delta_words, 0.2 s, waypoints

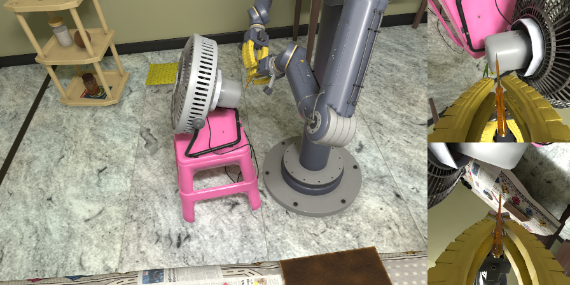R 83 798 1092, -15 46 -88, 82 56 15, 10. L 72 821 1061, -54 67 50, -82 -56 -14, 9. Camera 1589, -7 74 66, 100 10 0

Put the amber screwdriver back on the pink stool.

R down 1 near 1 tipaway 0 close 10 L right 1 up 1 away 1 tipaway 0 open 24
